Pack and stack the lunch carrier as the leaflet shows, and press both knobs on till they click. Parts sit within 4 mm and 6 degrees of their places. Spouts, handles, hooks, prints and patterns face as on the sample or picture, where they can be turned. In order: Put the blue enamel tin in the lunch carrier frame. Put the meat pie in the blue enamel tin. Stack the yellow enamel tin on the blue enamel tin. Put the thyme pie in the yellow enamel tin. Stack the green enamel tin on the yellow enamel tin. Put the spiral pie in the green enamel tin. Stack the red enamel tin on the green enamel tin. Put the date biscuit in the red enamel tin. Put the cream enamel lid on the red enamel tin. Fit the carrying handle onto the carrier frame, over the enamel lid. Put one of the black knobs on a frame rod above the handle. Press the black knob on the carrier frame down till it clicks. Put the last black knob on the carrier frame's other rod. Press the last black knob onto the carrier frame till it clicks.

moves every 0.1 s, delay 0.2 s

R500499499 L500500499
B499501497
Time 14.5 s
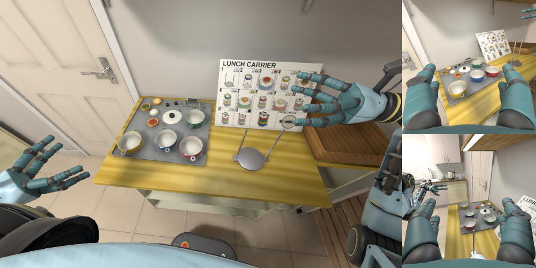C551 R558557317405507532532503595112t519434631i519566631m481566631r481434631e597607247 L413589296560507580579512440112t519566631i519434631m481434631r481566631e442621225

B497505488
B495510476
B492516464
R497499498 B490521453
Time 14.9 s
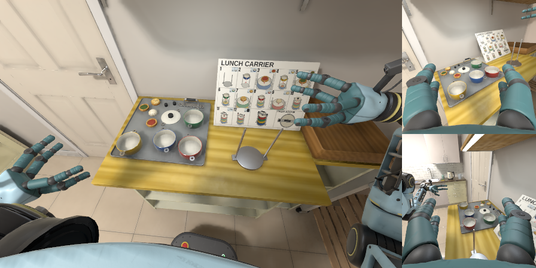C551 R559557316406507532533503594112t519434631i519566631m481566631r481434631e597607247 L414589297560507579578512439112t519566631i519434631m481434631r481566631e442621225

B488525443
B486528434
B485532427
B484534422
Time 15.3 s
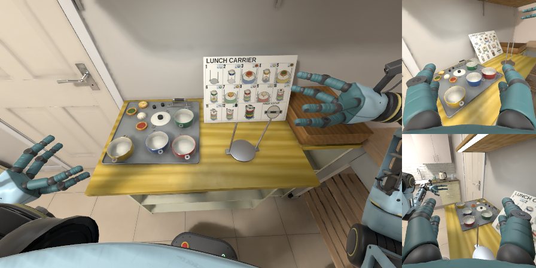C551 R559552319406507534534503594112t519434631i519566631m481566631r481434631e597602252 L413584303562507578577512438112t519566631i519434631m481434631r481566631e441616231

B484536419
B483536418
B484536418
B484535420
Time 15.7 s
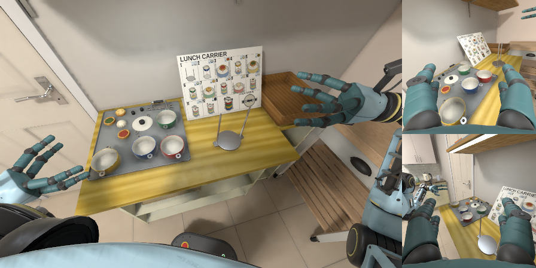C552 R558554315406507534534503594112t519434631i519566631m481566631r481434631e597604248 L413586299562507578577512438112t519566631i519434631m481434631r481566631e441618226

B485533425
B486530431
B487526439
B489522448
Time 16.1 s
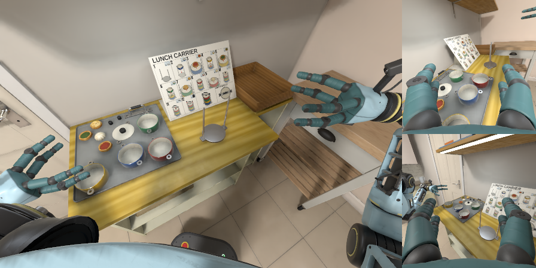C551 R557554321406507533534503594112t519434631i519566631m481566631r481434631e596604254 L412586304561507579578512438112t519566631i519434631m481434631r481566631e441618231

B491518459
B494513470
B496507483
hold
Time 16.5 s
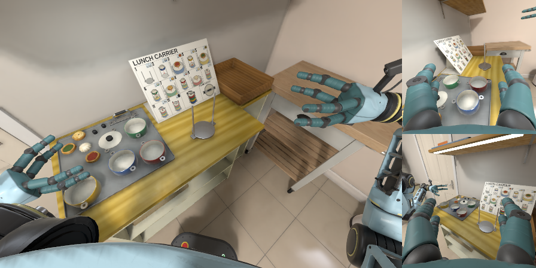C551 R557553318406507533533503594112t519434631i519566631m481566631r481434631e596603250 L412585301561507579578512438112t519566631i519434631m481434631r481566631e441617229

hold
hold
hold
hold
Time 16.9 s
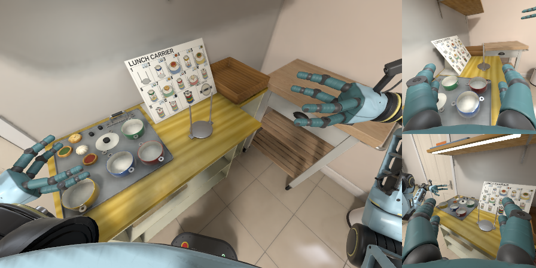C551 R557553319406507532532503595112t519434631i519566631m481566631r481434631e596603249 L412585300560507579579512439112t519566631i519434631m481434631r481566631e441617229

L499502500499501502500t500497500i500504500m500504500r500496500
L501505502498502505500t500496501i500506502m500506502r500494502
L503509506495503511500t500488504i500519505m500519505r500482505e487497492
L504514510493505516500t500497501i500505502m500505502r500495502e480493485
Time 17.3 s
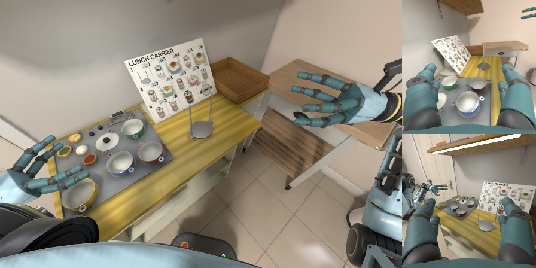C551 R557553319406507532532503595112t519434631i519566631m481566631r481434631e596603249 L412586300561508579578512439112t519564631i519436631m481436631r481564631e440617228

L505518512491506520500t500492501i500513502m500513502r500487502e475492485
L505520513490507522500t500503499i500497499m500497499r500503499e473492488
L506521514490507524500t500495501i500507501m500507501r500493501e470489485
L506521515489507524500t500507498i500489497m500489497r500511497e468487485
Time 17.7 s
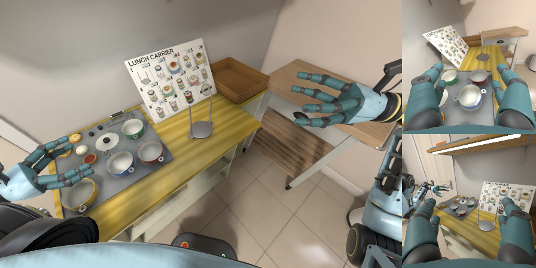C551 R557553319406507532532503595112t519434631i519566631m481566631r481434631e596603249 L413590303562523575572520434092t519556633i519448635m481448635r481552635e435616226

L507522515489507524500e468487488
L507522514489507524500
L506522515490507524500t500502499i500495498m500495498
L507521515490507525500r500502499
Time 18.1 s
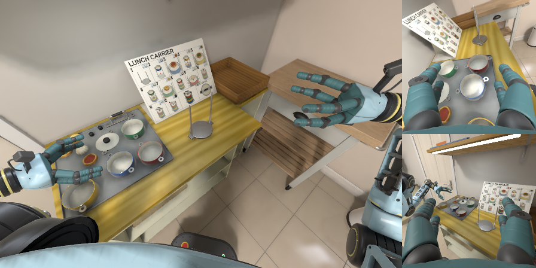C551 R557553319406507532532503595112t519434631i519566631m481566631r481434631e596603249 L415597308559546566561529426105t519562632i519440633m481440633r481560633e426612222

L507521515490507525500e466488504
L507521515489507525500e459481501
L507521515489507524500e456478504
L507522514489507524500
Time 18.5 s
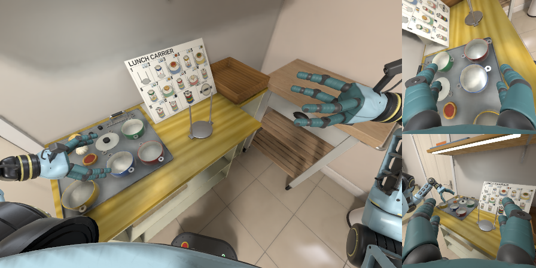C551 R557553319406507532532503595112t519434631i519566631m481566631r481434631e596603249 L417605312549567556547534419109t519562631i519437631m481437631r481563632e417609222

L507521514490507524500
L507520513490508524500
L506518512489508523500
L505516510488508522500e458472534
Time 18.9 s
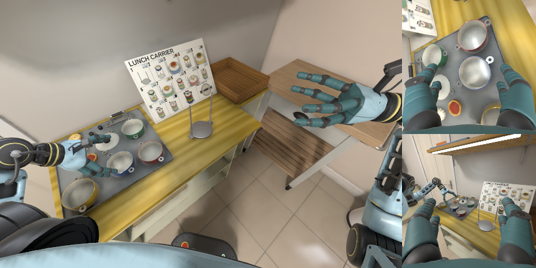C551 R557553319406507532532503595112t519434631i519566631m481566631r481434631e596603249 L419612317533583544532534412109t519563631i519437631m481437631r481563631e404603225

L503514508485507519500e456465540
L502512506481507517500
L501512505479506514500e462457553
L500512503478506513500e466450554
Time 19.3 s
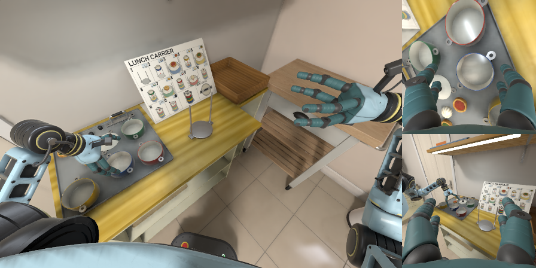C551 R557553319406507532532503595112t519434631i519566631m481566631r481434631e596603249 L420617320517594530517527405109t519563631i519437631m481437631r481563631e392595234

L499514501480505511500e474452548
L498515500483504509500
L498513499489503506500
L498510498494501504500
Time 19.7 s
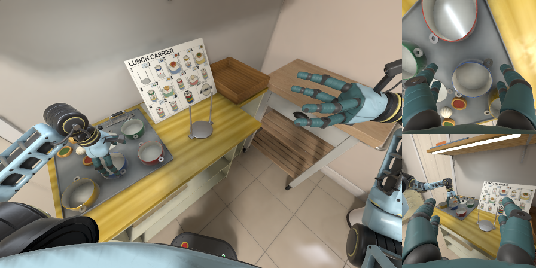C551 R557553319406507532532503595112t519434631i519566631m481566631r481434631e596603249 L421622321504600508508507401109t519563631i519437631m481437631r481563631e381582250

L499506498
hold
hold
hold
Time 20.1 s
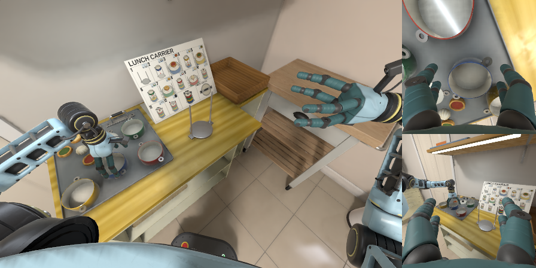C551 R557553319406507532532503595112t519434631i519566631m481566631r481434631e596603249 L420625320500600500507500400109t519563631i519437631m481437631r481563631e379575256

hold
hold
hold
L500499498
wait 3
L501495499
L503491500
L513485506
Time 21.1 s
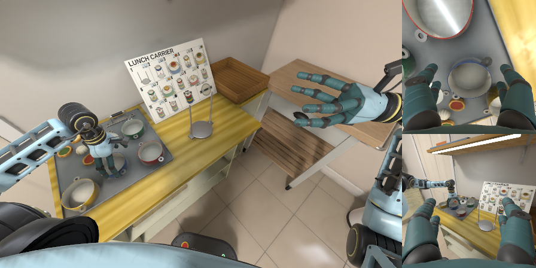C551 R557553319406507532532503595112t519434631i519566631m481566631r481434631e596603249 L420625320500600500507500400109t519563631i519437631m481437631r481563631e379575256

L524482511501498501500
L532484516501497502500e499467542
L535490517501495502500e508490542
L536494518501495502500e518519539
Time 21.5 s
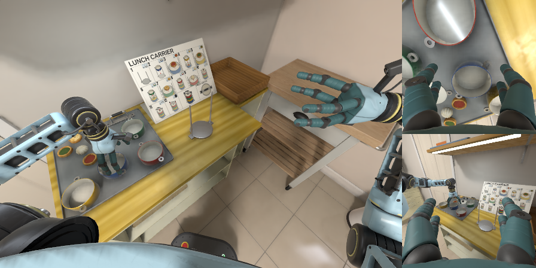C551 R557553319406507532532503595112t519434631i519566631m481566631r481434631e596603249 L424621322499600501507501400109t519563631i519437631m481437631r481563631e378572260

L542497521502495502500e530540542
L553498527502495502500e541543551
L564498532503494503500e550534560
L571496536503494504500e555520564
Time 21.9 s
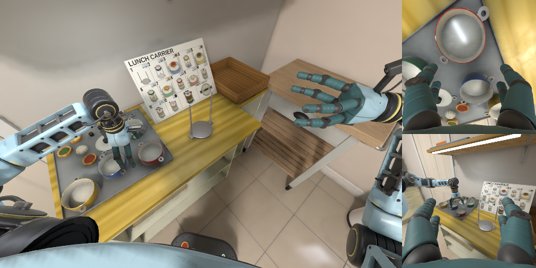C551 R557553319406507532532503595112t519434631i519566631m481566631r481434631e596603249 L435620328497600501513502401109t519563631i519437631m481437631r481563631e382573272

L572496536504494504500e556505563
L570496534504494504500e555493558
L562496530504493504500e550486550
L550496525504493504500e543483540
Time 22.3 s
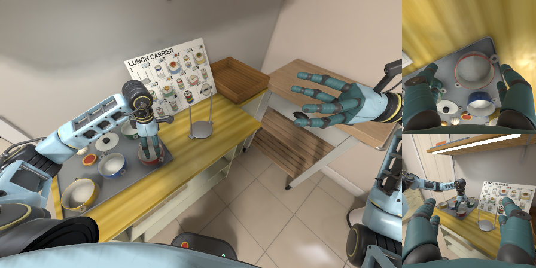C551 R557553319406507532532503595112t519434631i519566631m481566631r481434631e596603249 L455619338493600503519504402109t519563631i519437631m481437631r481563631e397582290

L535496518504494503500e531483528
L518496510e514485515
L500496501501500499500e496485504
L482496492500503497500e478486493
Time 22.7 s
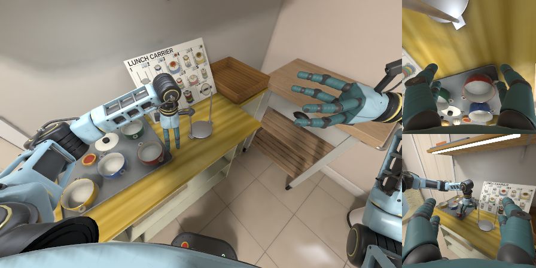C550 R556551318406507533533503594112t519434631i519566631m481566631r481434631e594601248 L470617346488599505525508403109t519563631i519437631m481437631r481563631e410576304

L465495483499505496500
L450495475498506496500
L439495469497506496500
L432495466497507497500
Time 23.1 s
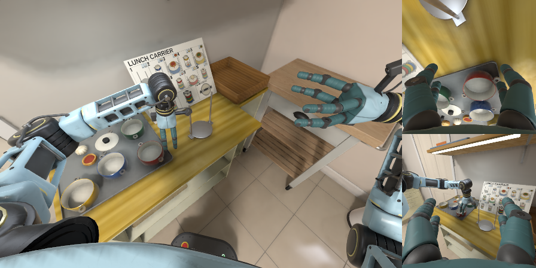C550 R556551318406507533533503594112t519434631i519566631m481566631r481434631e594602248 L465615344490599506522508403109t519563631i519437631m481437631r481563631e406571303

L429495464497507497500
L428494463497507497500
L429495464497507497500
L432498466497507497500
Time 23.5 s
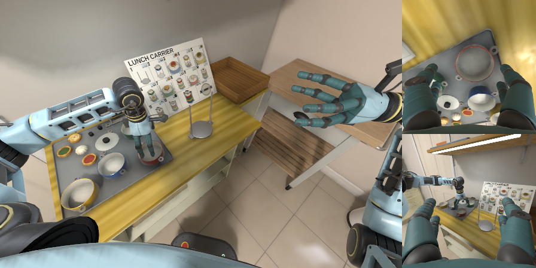C550 R556551318406507533533503594112t519434631i519566631m481566631r481434631e595601248 L445614335495600504516505401109t519563631i519437631m481437631r481563631e389565290

L438503469497506497500
L446510472497506497500
L455516476
L464520481498503499500
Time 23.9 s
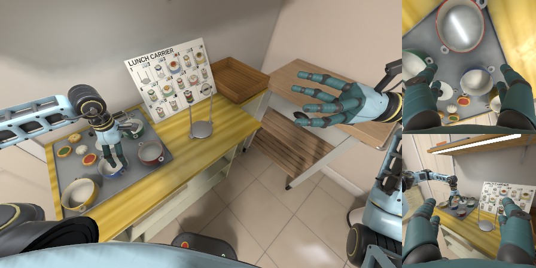C550 R556551319406507533533503594112t519434631i519566631m481566631r481434631e595601249 L427614327498600502510503400109t519563631i519437631m481437631r481563631e376551270

L473521485
L481518490
L488513493
L494508496
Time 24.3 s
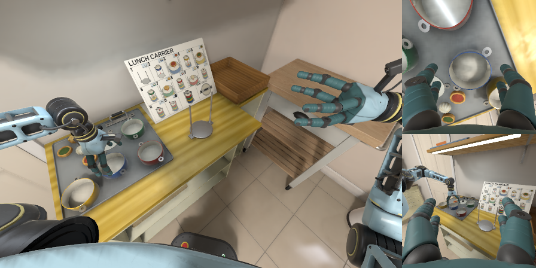C550 R556551319406507533533503594112t519434631i519566631m481566631r481434631e595601249 L414620320500600500506500400109t519563631i519437631m481437631r481563631e374542260

hold
hold
hold
hold
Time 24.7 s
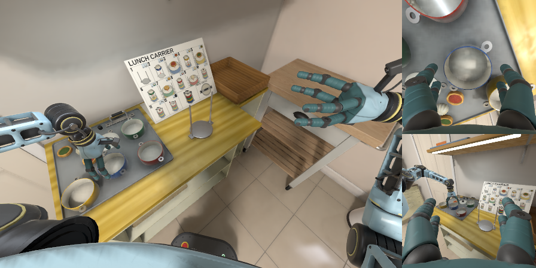C550 R556551319406507533533503594112t519434631i519566631m481566631r481434631e595601249 L412623319500600500506500400109t519563631i519437631m481437631r481563631e374541259

L501501499
L502503500501501500500
L502509501
L502514501
L502518501
L501519500
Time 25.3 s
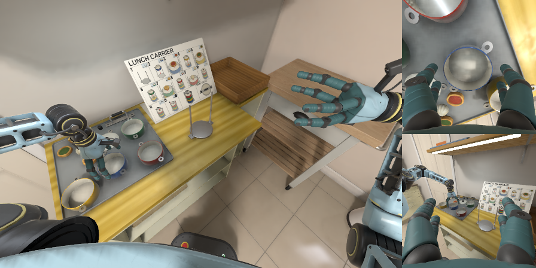C550 R556551319406507533533503594112t519434631i519566631m481566631r481434631e595601249 L412624320500600500505500400109t519563631i519437631m481437631r481563631e374541259

L501515499
L501510499
L500505499
hold
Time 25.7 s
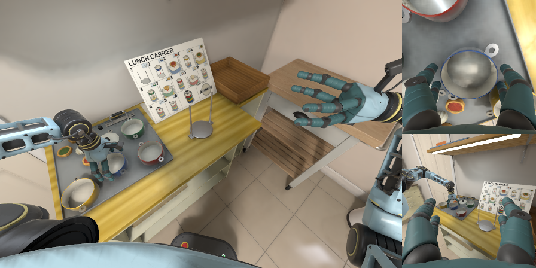C550 R556551319406507533533503594112t519434631i519566631m481566631r481434631e595601249 L413630320500600500505500400109t519563631i519437631m481437631r481563631e374543261

L500501499
Lt500494500i500506500m500506500r500495500
Lt500488500i500512500m500512500r500489500
Lt500489500i500511500m500511500r500489500
